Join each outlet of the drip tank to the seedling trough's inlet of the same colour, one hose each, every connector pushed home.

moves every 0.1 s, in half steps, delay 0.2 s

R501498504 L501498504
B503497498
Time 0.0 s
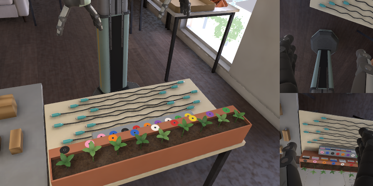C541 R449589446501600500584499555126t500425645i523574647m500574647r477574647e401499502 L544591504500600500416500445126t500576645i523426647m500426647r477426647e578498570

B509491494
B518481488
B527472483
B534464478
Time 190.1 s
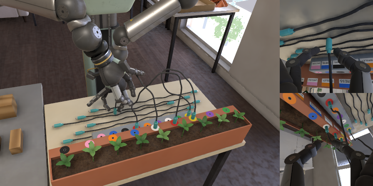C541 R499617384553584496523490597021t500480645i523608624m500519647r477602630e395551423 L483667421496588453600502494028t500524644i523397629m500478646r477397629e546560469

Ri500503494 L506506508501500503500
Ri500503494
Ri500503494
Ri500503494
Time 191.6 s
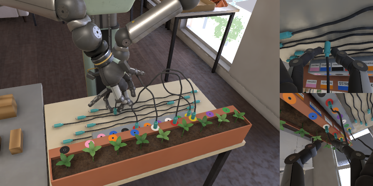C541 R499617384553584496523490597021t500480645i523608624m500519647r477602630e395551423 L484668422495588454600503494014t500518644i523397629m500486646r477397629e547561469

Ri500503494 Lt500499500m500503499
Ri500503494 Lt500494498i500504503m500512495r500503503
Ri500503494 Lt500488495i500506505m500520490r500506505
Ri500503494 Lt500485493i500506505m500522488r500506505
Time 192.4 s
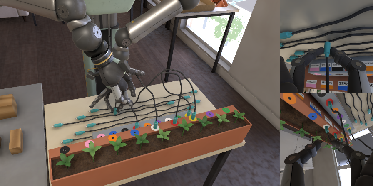C541 R499617384553584496523490597021t500480645i523608624m500519647r477602630e395551423 L484668422495588454600503494008t500515644i523403634m500489646r477403634e547561469

Ri500503494 Li500507504
Ri500503494 Lt500483492i500507504m500525487
Ri500503494 L501492503t500475486i500507504m500537476
Ri500503494 L501482503t500472484i500507504m500540472r500502501
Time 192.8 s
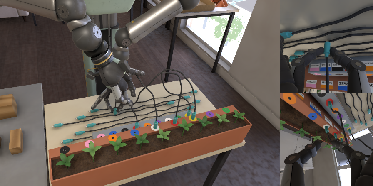C541 R499617384553584496523490597021t500480645i523608624m500519647r477602630e395551423 L484668422495588454600503494008t500515644i523412640m500489646r477410639e547561469

Ri500500498 L502466505
Ri500496504 L506454506500498500500i500504502r500502501
Ri500495505 L519446513498494499500r500503502e515462505
L532444524498490499500e522456510
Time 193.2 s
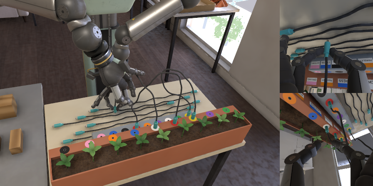C541 R499617384553584496523490597021t500480645i523608624m500519647r477602630e395551423 L484665423495588454600503494007t500514644i523419644m500489645r477413641e548558469

L548446532500486500500
Ri500502498 L561450536500482500500
Ri500503497 L570460537499480497500i500501500r500499499
L575470535499480497500e544472526
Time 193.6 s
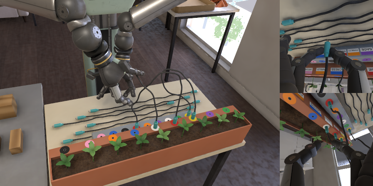C541 R499617384553584496523490597021t500480645i523601631m500519647r477602630e395552423 L492652428499588453600503503007t500514643i523421645m500489646r477415643e556548473

L579480528500478500500e549480530
L585490524498478499500r500502501e554488534
L586496522499480497500
L578496519501480498500
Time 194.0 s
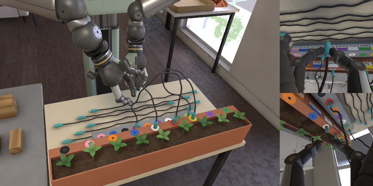C541 R499617384553584496523490597021t500480645i523601631m500519647r477602630e395551423 L509646435507588452598503519007t500514643i523422645m500489646r477414642e567543480

L562496517500484500500r500503501
L540496512498490499500
L519496507
L506498502r500503501
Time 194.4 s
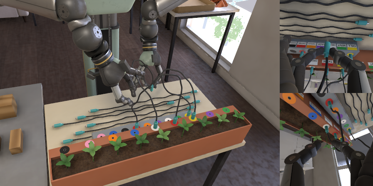C541 R499617384553584496523490597021t500480645i523601631m500519647r477602630e395551423 L523646438513587453595502530007t500514643i523422645m500489646r477417643e574543486

hold
hold
hold
hold
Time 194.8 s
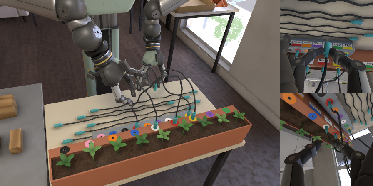C541 R499617384553584496523490597021t500480645i523601631m500519647r477602630e395551423 L525645439514587453595502532007t500514643i523422645m500489646r477421644e576543487

hold
L497498503
hold
hold
hold
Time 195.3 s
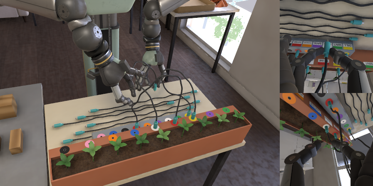C541 R499617384553584496523490597021t500480645i523601631m500519647r477602630e395551423 L525645439514587453595502532007t500514643i523422645m500489646r477421644e576543487

R490498499t500497500m500503500
R479496493
R460494486
R446492479
R435492475 L499498502
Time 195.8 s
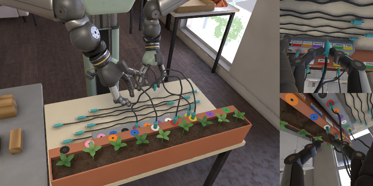C541 R497617383553585496523490597025t500478645i523601631m500520647r477602630e394551423 L525645439514587453595502532007t500514643i523422645m500489646r477421644e575543487

R433492474 L500498500
R431492478 L501498496
R432492489e463486515 L506498489
R427490508e448490520 L513498469e501498503
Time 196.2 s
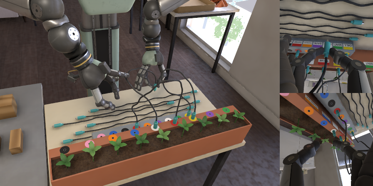C541 R484616377554584496523490597027t500477645i523601631m500521647r477602630e385551425 L525645439514587453595502532007t500514643i523422645m500489646r477421644e576543487

R424488528 L520498448
R421490549 L526498431
R422492559 L533500418
R429492562498498499500 L533504418e496510494
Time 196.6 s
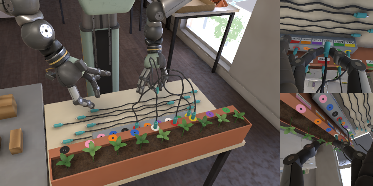C541 R468614378554584496523490597027t500477645i523601631m500521647r477602630e373550430 L528645432514587453595502532007t500514643i523422645m500489646r477421644e576542487

R437494558496494501500 L531510424e488512487
R452496551490488499500 L525516435e484516484
R470500543483484494500 L521520446
R485504537477480492500 L515518463
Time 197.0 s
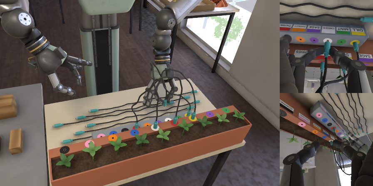C541 R452613390554584495521492597027t500477645i523601631m500521647r477602630e355551441 L535647414514587453595502532007t500514643i523422645m500489646r477421644e575545486

R492506533475478491500 L512512479
R496504530475478491500 L507504492
R495504532474478491500
R493506532474478491500
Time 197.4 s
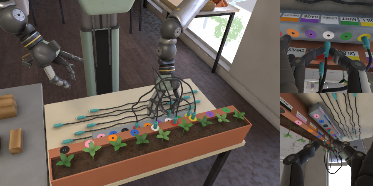C541 R447613398559580490508507599027t500477645i523601631m500521647r477602630e345554450 L538651405514587453595502532007t500514643i523422645m500489646r477421644e573548484

R493506532475478491500
R495506532475478491500
R496506530474478491500
R494506530474478491500
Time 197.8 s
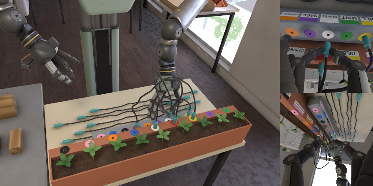C541 R446615404567573485492526596027t500477645i523601631m500521647r477602630e337556459 L539651404514587453595502532007t500514643i523422645m500489646r477421644e573548484

R494504530474478491500
R494504530475478491500
R496506528477480492500
R499504521483486494500
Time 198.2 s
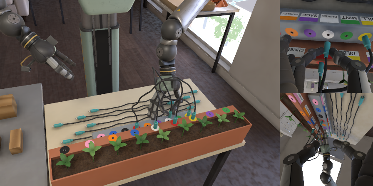C541 R444616410574565483480545587027t500477645i523601631m500521647r477602630e332558468 L539651404514587453595502532007t500514643i523422645m500489646r477421644e573548484

R499502515489490496500
hold
hold
hold
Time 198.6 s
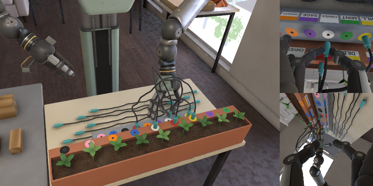C541 R443617414579559484473558577027t500477645i523601631m500521647r477602630e329558474 L539651404514587453595502532007t500514643i523422645m500489646r477421644e573548484

L501500503497500501500
L501506504495500502500
L502510507490500503500
L504510508490500505500
